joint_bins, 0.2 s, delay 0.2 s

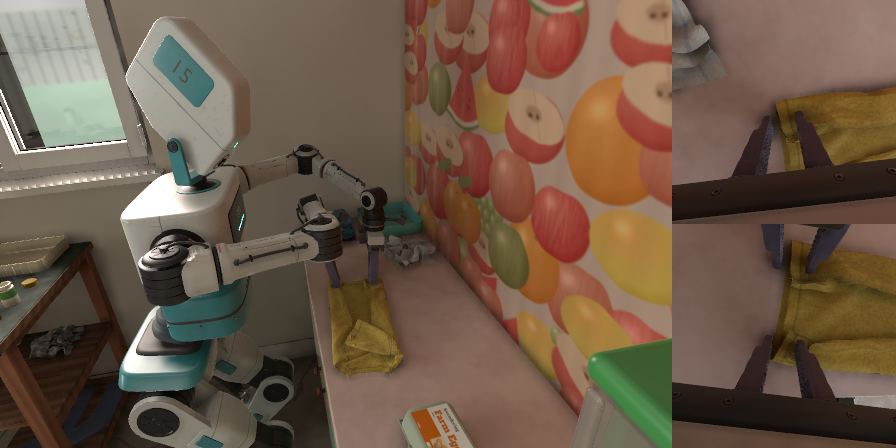R joints 86 -18 -98 79 -103 88 101, 373 152 19, 20 -7 -98, -6 -100 6, 33. L joints 95 32 -107 88 100 -75 -130, 491 147 18, -6 -6 -100, -6 -100 7, 33. Torso joints 228. Base. Camera 324 -884 701, 6 90 -43, 99 -10 -8

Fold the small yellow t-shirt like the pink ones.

127 128 127 127 127 127 128 67 127 128 128 128 128 128 128 66 128 128 128 128
